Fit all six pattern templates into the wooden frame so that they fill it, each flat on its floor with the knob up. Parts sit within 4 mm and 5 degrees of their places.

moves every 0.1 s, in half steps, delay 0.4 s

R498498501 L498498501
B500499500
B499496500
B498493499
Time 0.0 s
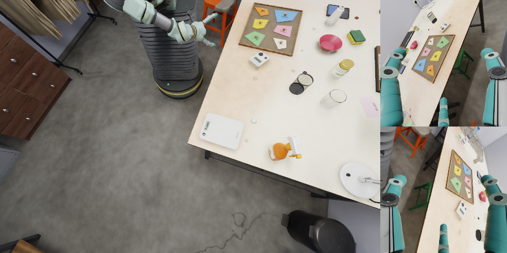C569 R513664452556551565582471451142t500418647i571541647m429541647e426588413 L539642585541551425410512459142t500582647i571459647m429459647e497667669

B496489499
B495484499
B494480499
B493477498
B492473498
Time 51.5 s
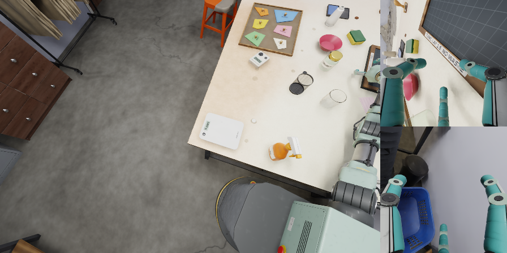C569 R618687082579551533552471420142t500418647i571541647m429541647e523610085 L743706403534561572560545434072t500543646i539478646m461478646e687682302

L444516506493492520500t500485498
L445518508491492521500t500483498
L443518508494492522500t500481498
L443518508494492522500t500479498
L441518509494492522500t500477497
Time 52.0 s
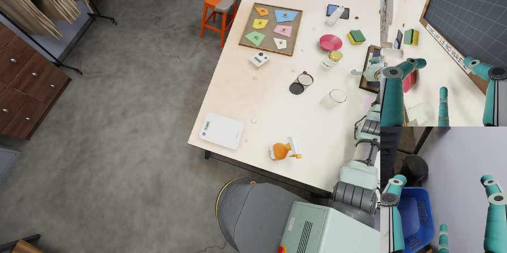C569 R618687082579551533552471420142t500418647i571541647m429541647e523610085 L737705404528565570566540437078t500552647i539478646m461478646e687680303

L442518511494492522500t500475497
L442518511494492522500t500474496
L442518511495492524500t500472496
L442516511497494523500t500471495
L443516513497496523500t500469495
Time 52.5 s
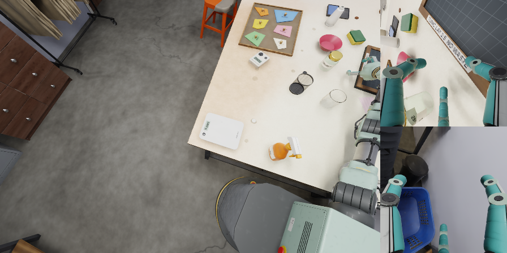C569 R618687082579551533552471420142t500418647i571541647m429541647e523610085 L730706405522570568571536440079t500553647i539478646m461478646e686678304

L443516515496500521500t500468494e484504513
L445516514496502521500t500467494
L448516515496504521500t500467493
L453514513498504520500t500467493
L460514512
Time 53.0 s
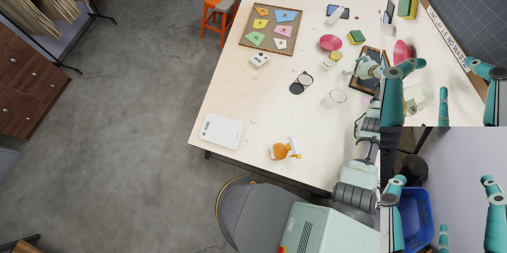C569 R618687082579551533552471420142t500418647i571541647m429541647e523610085 L723706406516574566575534443078t500552647i539478646m461478646e684677306

L465512510t500470493
L471512510
hold
hold
hold
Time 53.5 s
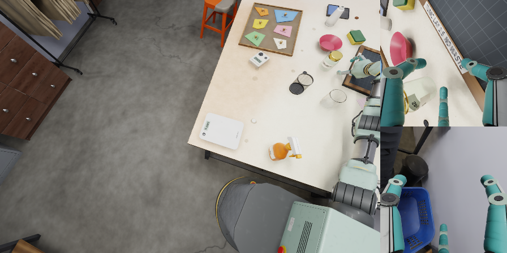C569 R618687082579551533552471420142t500418647i571541647m429541647e523610085 L718707407515577562574533441073t500544646i539478646m461478646e682676308

L481510506
L487510501
L495506498
L500504496
L504498494504502516500
L508490492506502515500t500477494
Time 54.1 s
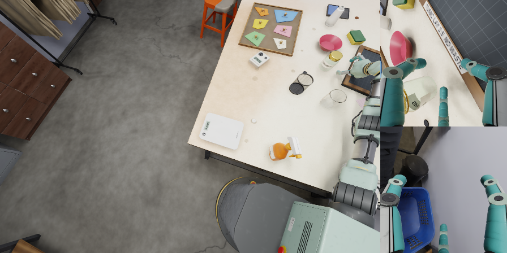C569 R618687082579551533552471420142t500418647i571541647m429541647e523610085 L718707407515577562574533441073t500544646i539478646m461478646e682676308

L510476494509502511500t500480494
L515464494514504507500t500484495
L529454490520508501500t500488496
L544454482524514495500t500502500
L572460470529520490500t500519504
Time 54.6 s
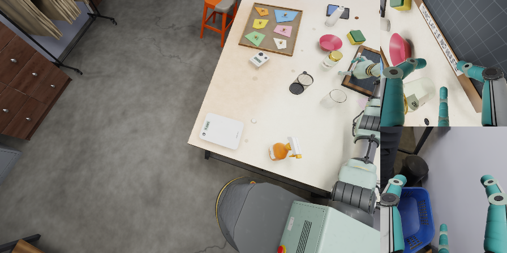C569 R618686082579551533553471420142t500418647i571541647m429541647e523610085 L721707405512577563572538441066t500534646i539478646m461478646e684676307

L588456466531522487500t500520504
L603456460534526484500t500514502
L612458456534528482500t500506501e517548463
L618462451531530481500
L622468450528530480500
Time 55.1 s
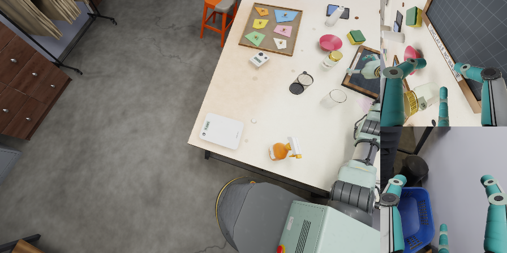C569 R618687082579551533553471420142t500418647i571541647m429541647e523610085 L730699402519566573568545441069t500538646i539478646m461478646e689683301

L626474448524530479500
L625478446520530481500
L624482445515530483500
L620482444511528485500
L612486447507526486500
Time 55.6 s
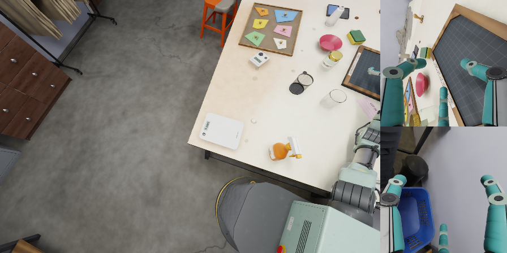C569 R618686082579551533552471420142t500418647i571541647m429541647e523610085 L754692394541547578562549439073t500545646i539478646m461478646e692689294

L599488451506522489500
L580490458503518492500
L562494466501514493500
L539494480
L521496487
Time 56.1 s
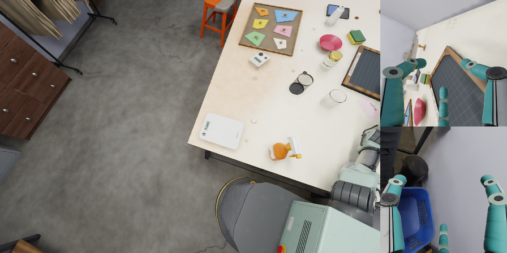C569 R618687082579551533552471420142t500418647i571541647m429541647e523610085 L777689383558537573556548432073t500545646i539478646m461478646e696686292

hold
hold
hold
hold
hold
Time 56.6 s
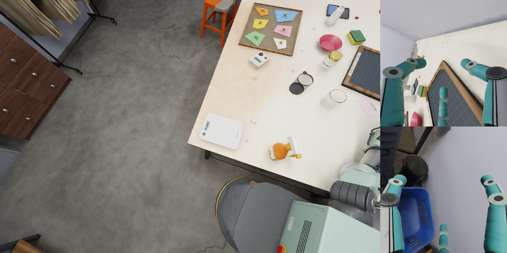C569 R618687082579551533552471420142t500418647i571541647m429541647e523610085 L786689379563535570553547429073t500545646i539478646m461478646e698681291

hold
B499498500
B495493498
B489486496
B483479495
B478471493
B473464491
B469458489
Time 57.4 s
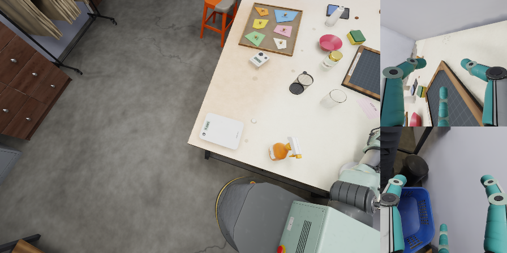C569 R617686082579552533552471420142t500418647i571541647m429541647e519610084 L785690377563535569552547429073t500545646i539478646m461478646e695682289

B465454489
L496496500 B461450487
B458446486
B456444486
B456442486
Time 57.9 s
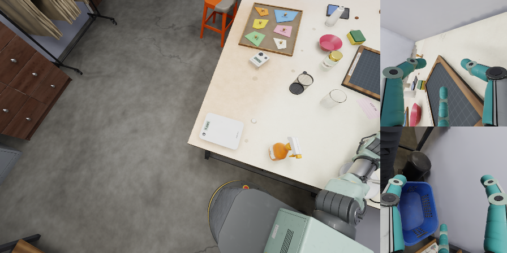C569 R592687072580551530550471418142t500418647i571541647m429541647e494610077 L770689362565535567550547427073t500545646i539478646m461478646e676682276

B456442485
B456443485
B457445486
B460448487
B463451488
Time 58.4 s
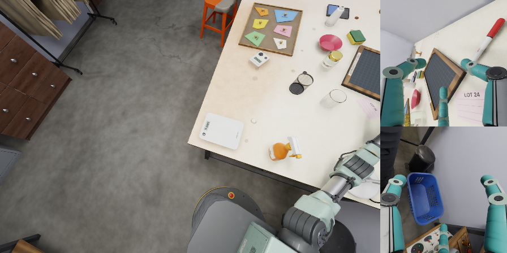C569 R553686058582551526546471416142t500418647i571541647m429541647e454610068 L745689339569535564547546425073t500545646i539478646m461478646e647681258

B466456489
B470461490
B475468492
B481475494
B486482495
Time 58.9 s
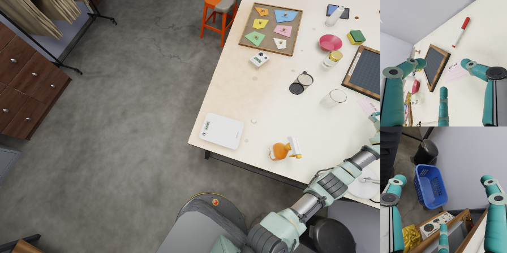C569 R511687046583551522541471414142t500418647i571541647m429541647e418610061 L718688317572534560543547423073t500545646i539478646m461478646e619681242

B492489497
hold
hold
hold
hold
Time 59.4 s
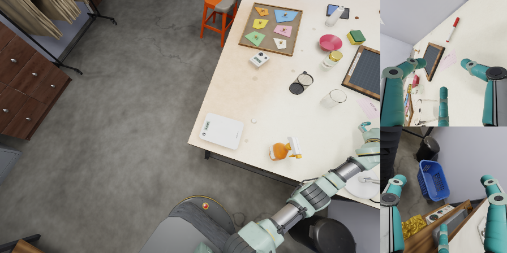C569 R495687042583551520539471413142t500418647i571541647m429541647e401610059 L706688308573534559541547422073t500545646i539478646m461478646e606681235

hold
hold
hold
hold
L481492491497498503500
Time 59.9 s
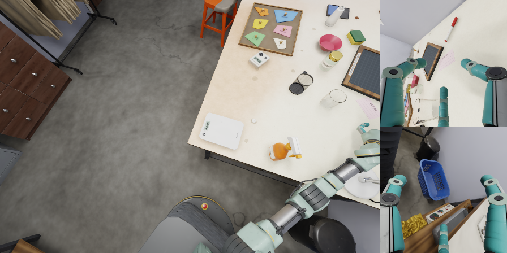C569 R495687042583552520539471413142t500418647i571541647m429541647e401610059 L707689308573535559541547422073t500545646i539478646m461478646e606681235

L462488481494494507500
L437484468491492510500
L415482457488488513500
L396478447485486517500
L382476440482484520500
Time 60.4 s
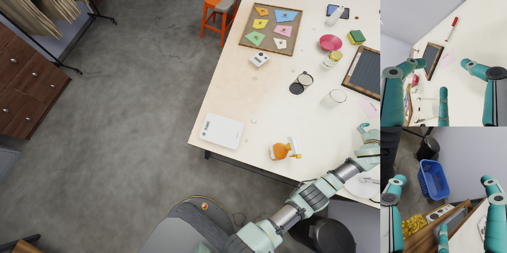C569 R495686042583551520539471413142t500418647i571541647m429541647e401610059 L705688307572536559541546421073t500545646i539478646m461478646e606684234

L376476434482482520500
L373476429482482518500
L373476427483484516500e525502403
L373474427483484516500e523492408
L373472429485486515500e521484414
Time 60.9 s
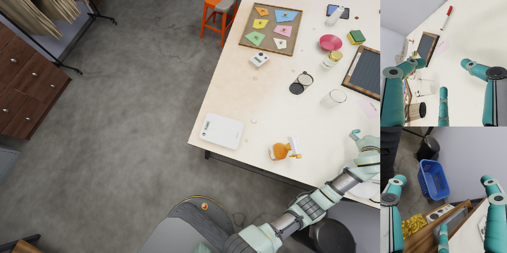C569 R494687042583551520539471413142t500418647i571541647m429541647e401610059 L686685298563548561543544421073t500545646i539478646m461478646e608694219

L378472425484486513500e521478414
L390478411487490510500e516482407
L405484396e508492399
L424490382497498503500e497504389
L439496372500504500500e487518384
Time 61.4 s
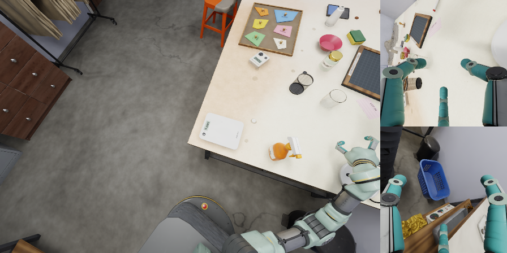C569 R494687042583551520539471413142t500418647i571541647m429541647e401610059 L662681284552560561546540421073t500545646i539478646m461478646e612693202

L449500365502508499500e478524384
L455504363504512498500e469526383
L460506361502516499500e465522383
L466506360502520499500e459520385
L475508359500526500500e456512388
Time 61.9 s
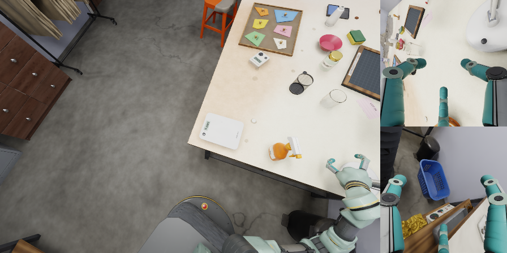C569 R494687041583551520539471413142t500418647i571541647m429541647e401610059 L648679262551562559546539420073t500545646i539478646m461478646e612695182

L482508362500530500500e453510392
L491510372498530501500e453506402
L496508385498530501500e454504415
L498508406498526501500
L500506426500522500500
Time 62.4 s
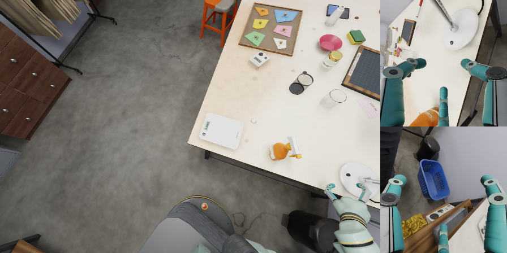C569 R494687041583551520539471413142t500418647i571541647m429541647e401610059 L641681235559561553535540415073t500545646i539478646m461478646e604698160

L500504452
L501502476500508500500
L501500491
hold
hold
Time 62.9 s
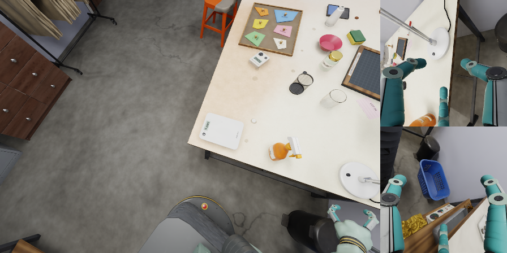C569 R494687041583551520539471413142t500418647i571541647m429541647e401610059 L641683217567561542520540411073t500545646i539478646m461478646e596699147

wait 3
L502500506
hold
hold
L502500504
hold
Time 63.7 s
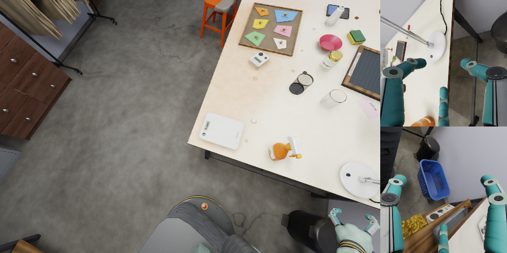C569 R494687041583551520539471413142t500418647i571541647m429541647e401610059 L641683215567561541519540410073t500545646i539478646m461478646e596699146

hold
R499486503498500505500t500507500i494496500m506496500
R499476503496500512500t500512500i490494500m510494500
R499466503494500518500t500511500i490495500m510495500
R502462504496500521500t500509499i491495499m509495499
R502470504496500517500t500506500i491495500m509495500
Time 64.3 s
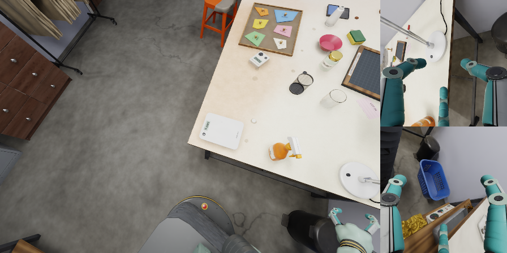C569 R494687041583552520539471413142t500420647i569540647m431540647e401610059 L642683215567561541519540410073t500545646i539478646m461478646e596700146

Rt500505500i491494500m509494500
Rt500505500i490494500m510494500
Rt500507500i490494500m510494500 L498498501
Rt500508500i490494500m510494500
Rt500508500i490494500m510494500
